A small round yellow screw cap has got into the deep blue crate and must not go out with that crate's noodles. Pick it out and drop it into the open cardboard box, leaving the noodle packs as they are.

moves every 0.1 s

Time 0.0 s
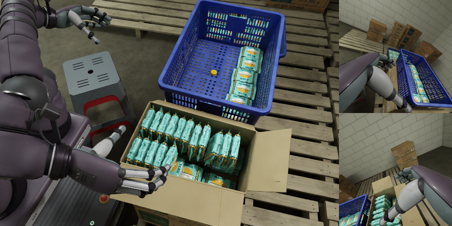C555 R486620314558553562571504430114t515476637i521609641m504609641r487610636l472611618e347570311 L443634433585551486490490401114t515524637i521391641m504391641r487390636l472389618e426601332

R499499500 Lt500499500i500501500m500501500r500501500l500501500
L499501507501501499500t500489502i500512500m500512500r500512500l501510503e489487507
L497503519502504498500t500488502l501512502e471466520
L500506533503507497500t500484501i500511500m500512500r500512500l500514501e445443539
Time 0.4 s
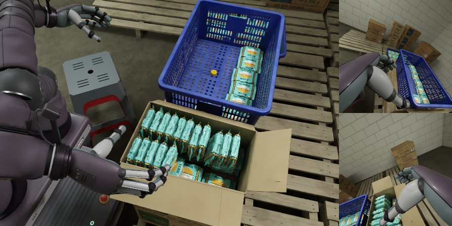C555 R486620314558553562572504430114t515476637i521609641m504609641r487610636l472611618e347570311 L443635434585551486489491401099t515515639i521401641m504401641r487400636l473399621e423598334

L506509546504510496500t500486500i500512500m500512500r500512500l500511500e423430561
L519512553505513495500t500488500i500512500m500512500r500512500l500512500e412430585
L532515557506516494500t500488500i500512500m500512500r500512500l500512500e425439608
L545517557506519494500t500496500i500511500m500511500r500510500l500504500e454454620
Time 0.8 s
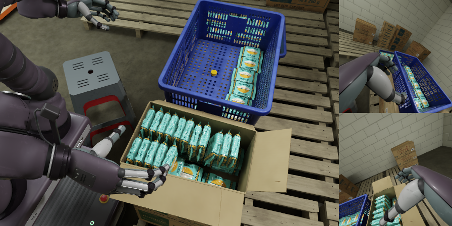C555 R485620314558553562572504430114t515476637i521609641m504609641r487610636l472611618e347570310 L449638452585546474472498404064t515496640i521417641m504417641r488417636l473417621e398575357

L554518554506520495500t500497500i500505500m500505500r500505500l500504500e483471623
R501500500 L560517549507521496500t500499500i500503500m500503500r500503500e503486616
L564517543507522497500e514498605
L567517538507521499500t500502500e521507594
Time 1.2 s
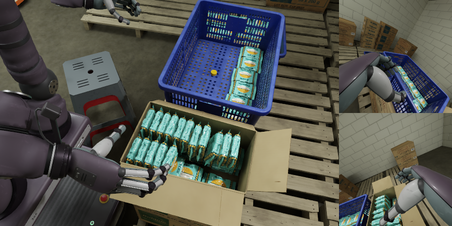C555 R486620314558553562572504430114t515476637i521609641m504609641r487610636l472611618e347570311 L467644466578546457450506414058t515495640i521422641m504422641r488421636l473419621e395568395

L569517533506521500500t500493500i500506499m500503499r500501500
L570518529506520502500t500499500i500501500m500501500
L571519526506519505500t500491500i500504500m500503500
L572520522507517507500t500502500i500497500m500499500
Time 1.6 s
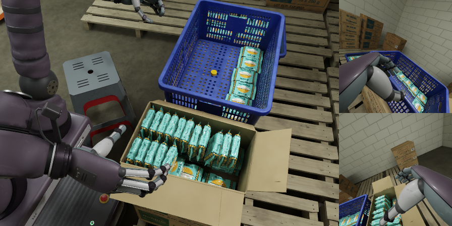C555 R486620314558553562571504430114t515476637i521609641m504609641r487610636l472611618e347570311 L489651475565551444431508428049t515489640i521426641m504424640r488422636l473419621e403573421

L572521519508515510500
L572523515509513512500m500498500
L571526512510511514500
L570529509512509515500
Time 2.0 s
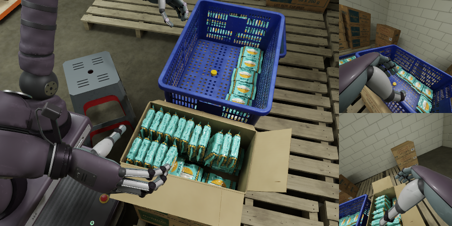C555 R486620314558553562571504430114t515476637i521609641m504609641r487610636l472611618e347570311 L511660480547564440420503441056t515493640i521422640m504423640r488422636l473419621e413582436

L569532506514506516500
L567535504516504517500
L564537501518502517500
L560541499519500517500
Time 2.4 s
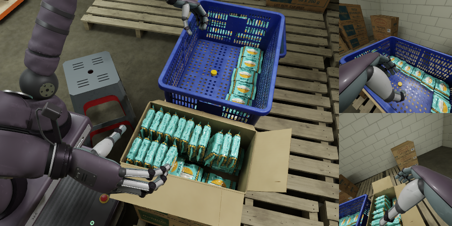C555 R486620314558553562571504430114t515476637i521609641m504609641r487610636l472611618e347570311 L531673482530580449416497445056t515493640i521422640m504422640r488422636l473419621e427592442

L556544496521499516500
L551548494522498516500
L546552493522497515500
L540556492523496514500
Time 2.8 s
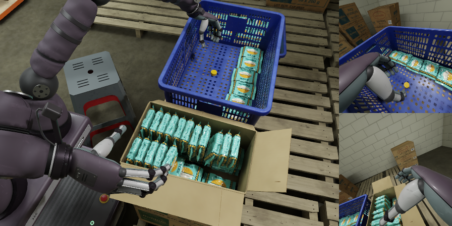C555 R486620314558553562571504430114t515476637i521609641m504609641r487610636l472611618e347570311 L545688482517592466418494443056t515493640i521422640m504422640r488422636l473419621e445601437

L533561492523496513500
L526560492522497511500
L518556494520497509500
L511547496516497506500
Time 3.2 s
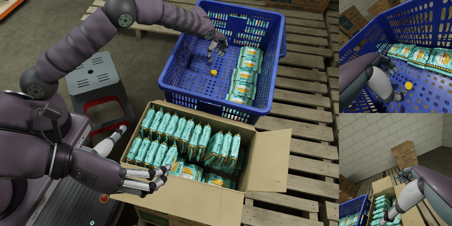C555 R486620314558553562571504430114t515476637i521609641m504609641r487610636l472611618e347570311 L554710480503599490421496439056t515493640i521422640m504422640r488422636l473419621e462612424

L506538497513498504500
L502526499509499502500
L501514499505499501500
hold
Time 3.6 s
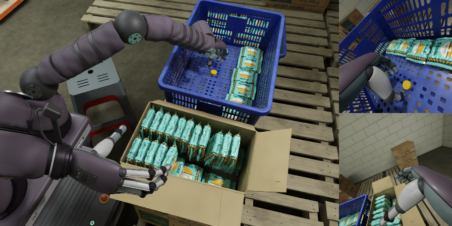C555 R486620314558553562571504430114t515476637i521609641m504609641r487610636l472611618e347570311 L555719480500600500422500438056t515493640i521422640m504422640r488422636l473419621e470620416

hold
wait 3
L498498500
hold
L497497500
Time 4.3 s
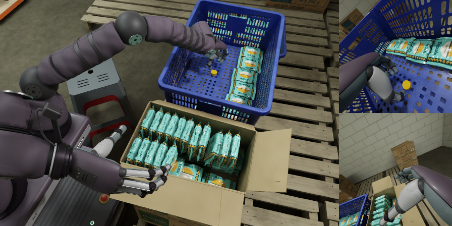C555 R486620314558553562571504430114t515476637i521609641m504609641r487610636l472611618e347570311 L555719480500600500422500438056t515493640i521422640m504422640r488422636l473419621e470620415

hold
hold
hold
L500501499t500499500i500501500m500501500r500501500l500501500
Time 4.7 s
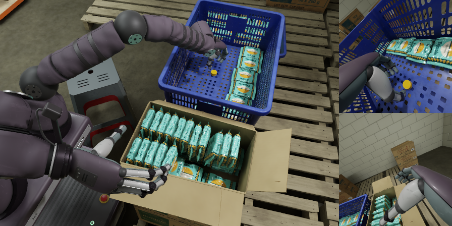C555 R486620314558553562571504430114t515476637i521609641m504609641r487610636l472611618e347570311 L555719480500600500422500438056t515493640i521422640m504422640r488422636l473419621e470620415

L500510497t500496500i500502500r500504500l500504500
L501520494t501484498i500508499m500504499
L501527494t500495500i500502500m500501500
L501528495t501484498i500509499m500505499
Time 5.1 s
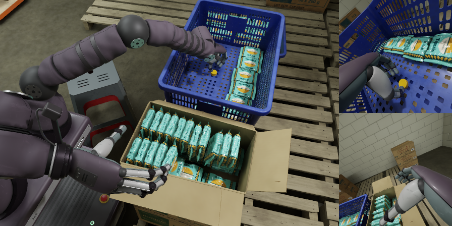C555 R486620314558553562571504430114t515476637i521609641m504609641r487610636l472611618e347570311 L555725479500600500422500438042t516483639i521427640m504425640r488426636l473423621e472623414

L499523498t500503500i500502500m500501500
L499516499t500489498i500509498m500505499
L499509499500500500500t499513501i500495501m500499501
Lt499514502
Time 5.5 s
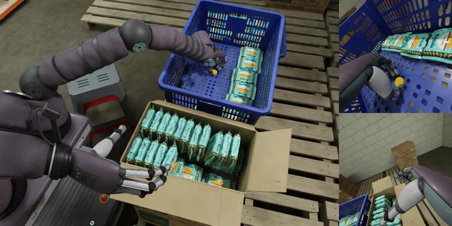C555 R486620314558553562571504430114t515476637i521609641m504609641r487610636l472611618e347570311 L556730479500600500422500438038t515482638i521430640m504428640r488426636l473423621e473626414

Lt499517502
Lt499507500
Lt500501500
Lt500494500i500501500m500501500
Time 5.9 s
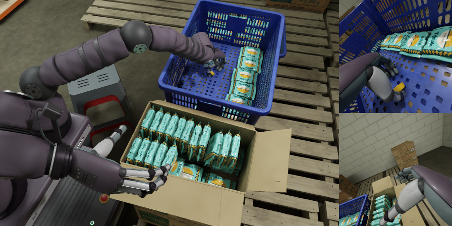C555 R486620314558553562571504430114t515476637i521609641m504609641r487610636l472611618e347570311 L555731478500600500422500438051t515493640i521428640m504427640r488426636l473423621e473627414

Lt501485499i500506499m500504499r500506500l500506500
L498499499t502478497i500510498m500506498
L497499498t501481497i500510498m500506499r500506500l500506500
L497498498t501486498i499509499m500507500r500507500l500507500
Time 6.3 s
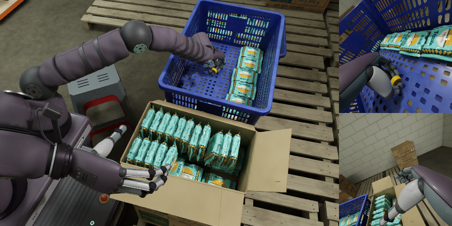C555 R486620314558553562571504430114t515476637i521609641m504609641r487610636l472611618e347570311 L555731478500600500422500437020t516471637i521438638m504433639r488433636l473430621e473627414

L497496497t500492499i499507499m500507500r500508500l500508500
L497496497t500494499i500507499m500507499r500508500l500508500
L496496497t500494498i500507499m500506499r500507500l500507500
L496497497t500494499i500506500m500505500r500505500l500506500
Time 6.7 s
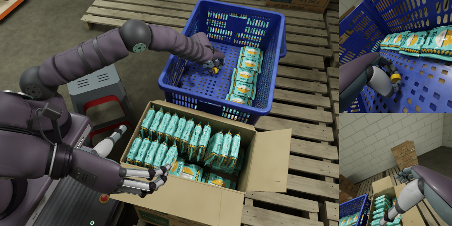C555 R486620314558553562571504430114t515476637i521609641m504609641r487610636l472611618e347570311 L554731477500600500422500438008t516466636i520445638m504441639r488443636l473440621e473626413

L496497497t500499501i500503501r500504500
L496497497t500498500i500503500r500503500l500503500
L496497497t500496499i500505499m500504500r500504500l500503500
L496497497t500494499l500503500
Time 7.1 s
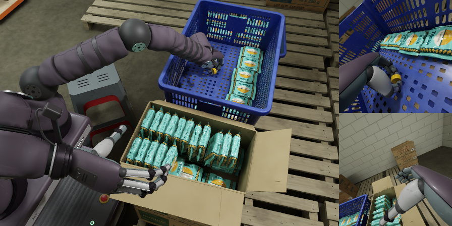C555 R486620314558553562571504430114t515476637i521609641m504609641r487610636l472611618e347570311 L553730477500600500422500438007t516467638i521446639m504443640r488447636l473445621e473625412

Ll500503500
Lt500493498i500505499m500504499r500502500
Lt500492498r500502500l500502500
Lm500505499r500502500
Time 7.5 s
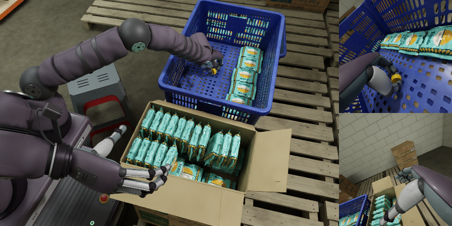C555 R486620314558553562571504430114t515476637i521609641m504609641r487610636l472611618e347570311 L553730476500600500422500438006t516466638i521447640m504444641r488450636l473447621e473624412

Lt500492498i500506498l500502500
Lr500501500
Lt500491498m500505498r500502500
hold
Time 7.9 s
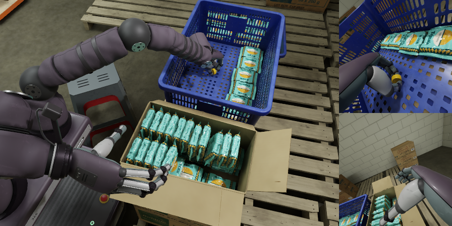C555 R486620314558553562571504430114t515476637i521609641m504609641r487610636l472611618e347570311 L553730476500600500422500438005t516467638i521448640m504445641r488452636l473449621e473624412

hold
hold
L499492499t500490497i499506498m500506498l500501500
L499484499
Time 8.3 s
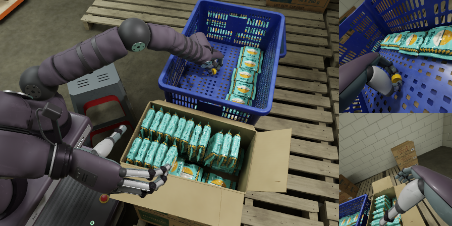C555 R486620314558553562571504430114t515476637i521609641m504609641r487610636l472611618e347570311 L553730476500600500422500438004t517466639i521448640m504445641r488452636l473449621e473624412

L499471499
L499462500
L499457500
L499458499
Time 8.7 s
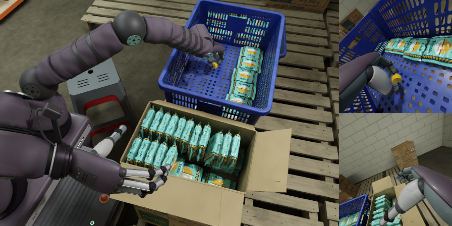C555 R486620314558553562571504430114t515476637i521609641m504609641r487610636l472611618e347570311 L553718476500600500422500438004t517466639i520448640m504446641r488453636l473450621e470617412

L499469499
hold
hold
hold
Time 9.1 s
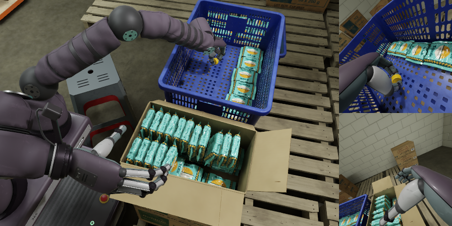C555 R486620314558553562571504430114t515476637i521609641m504609641r487610636l472611618e347570311 L553712476500600500422500438004t517466639i520448640m504446641r488453636l473450621e468613411

hold
L499488496
L498476491
L497463484502502499500
L496455476503504498500
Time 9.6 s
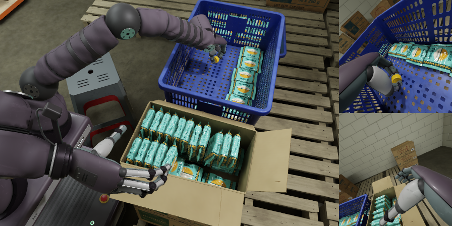C555 R486620314558553562571504430114t515476637i521609641m504609641r487610636l472611618e347570311 L552707474500600500422500438004t517466639i520448640m504446641r488453636l473450621e466609409

L495449468504507495500
L494446459506510493500
L492447452507512491500
L491450446508514489500t499489497i500507498r500501500
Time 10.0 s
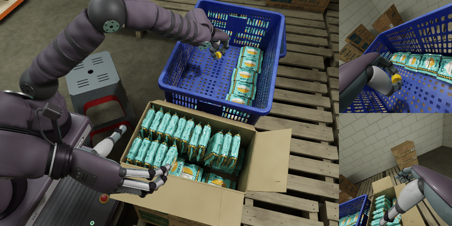C555 R486620314558553562572504430114t515476637i521609641m504609641r487610636l472611618e347570311 L552693465506600505417507444004t517466639i520448640m504446641r488453636l473450621e457596400

L489455442508516488500t499487496i500508497
L489460439507517487500t500485495m500505498
L489464437507518487500t500484494i499508496
L489468435506519487500t500483494i499509496m500506497r500501500l500502500
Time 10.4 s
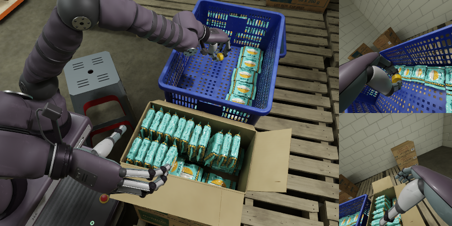C555 R486620314558553562572504430114t515476637i521609641m504609641r487610636l472611618e347570311 L550678446521597511411524461004t516466639i521449640m504446641r488453636l473450621e445585387

L489472433505520488500
L489475432504521488500
L489479432502521491500
L490481432501522493500
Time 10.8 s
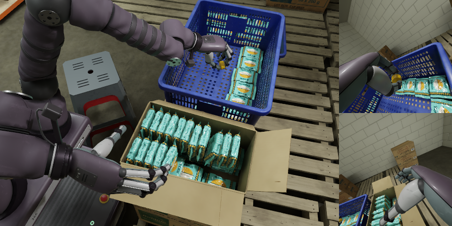C555 R486620314558553562572504430114t515476637i521609641m504609641r487610636l472611618e347570311 L547668422538592510409539485003t516466638i520448640m504446641r488454636l473452621e433578383

L490484431500522496500
L491487430500522498500
L491490430500522500500e480492518
L491492430500523500500e486494519
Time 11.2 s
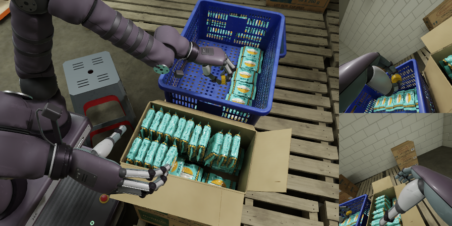C555 R486620314558553562572504430114t515476637i521609641m504609641r487610636l472611618e347570311 L545664400542591501410542508003t516466638i520448640m504446641r488454636l473452621e424574387

L491496430499523501500e491497519
L491498430499522500500e497498517
L491502429499521500500
L491505430500521500500
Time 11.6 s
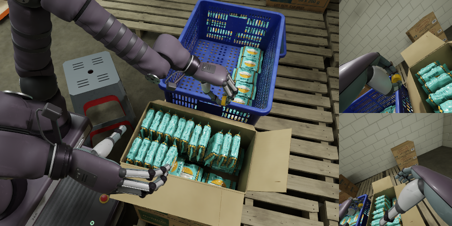C555 R486620314558553562571504430114t515476637i521609641m504609641r487610636l472611618e347570311 L543664380541591492413542527003t516466638i520448640m504446641r488454636l473452621e422573392

L491509430500520500500
L492513431499519500500
L492518432499518500500
L492523434499517500500
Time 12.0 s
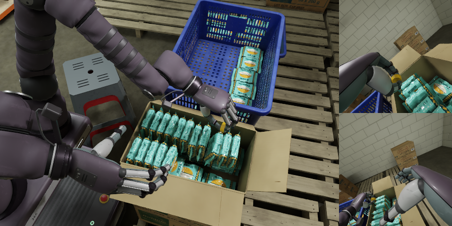C555 R486620314558553562571504430114t515476637i521609641m504609641r487610636l472611618e347570311 L540668354538591482422542547003t516466638i520448640m504446641r488454636l473452621e427575390

L492529438499516500500e524513469
L493534443499514500500t500485495i500510496e525516465
L494537452500512500500
L495537462500509500500
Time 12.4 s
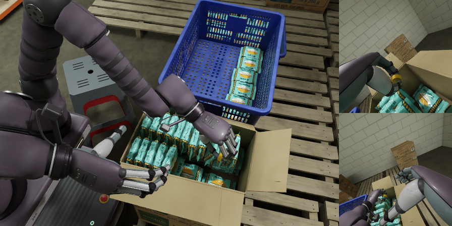C555 R486620314558553562571504430114t515476637i521609641m504609641r487610636l472611618e347570311 L538676337534591476430542558003t516466638i521449640m504446641r488454636l473452621e434579380

L496533474500506500500
L497527483499504500500
L498517491
hold
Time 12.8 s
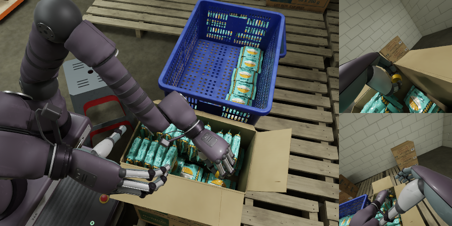C555 R486620314558553562571504430114t515476637i521609641m504609641r487610636l472611618e347570311 L537688327532591474434541563003t516466638i521449640m504446641r488454636l473452621e440584373

L499502499
hold
hold
Lt500492498i500505498m500503499
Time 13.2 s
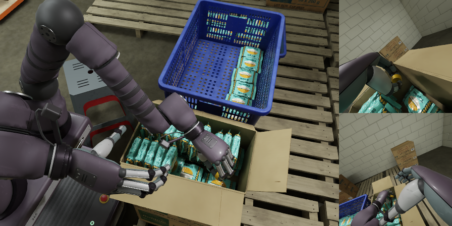C555 R486620314558553562571504430114t515476637i521609641m504609641r487610636l472611618e347570311 L537688327532591473435542563003t516466639i521449640m504446641r488454636l473452621e440584373

L499498500t500499500i500501500m500501500
Lt500502500i500498500m500498500r500498500l500498500
Lt500504500i500495500m500495500r500495500l500495500
Lt499511500i500488500m500489500r501490499l500484500
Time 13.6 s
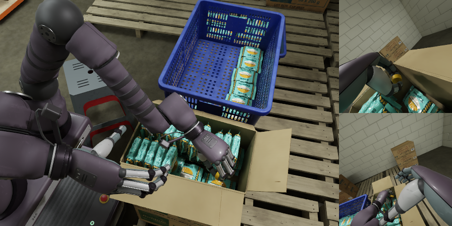C555 R486620314558553562571504430114t515476637i521609641m504609641r487610636l472611618e347570311 L537688327532591473435542563011t516470639i521445640m505442641r488451636l473448621e440584373

Lt499523501i500480500m500482499r500477500l500472500
Lt499523500i500471498m500475498r500473500l500476500
Li500474498m499477498
Li500481498m499484498r500489500l500493499
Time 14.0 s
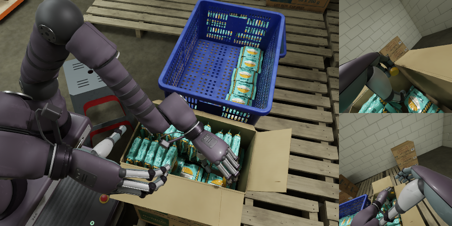C555 R486620314558553562571504430114t515476637i521609641m504609641r487610636l472611618e347570311 L537688327532591473435542563062t515493639i520416639m505416639r488424636l473422621e440584373

Lt500502500m499492499
Li501498500m499498500l500497500
Li501503501m499502501
Li501505501m499505501
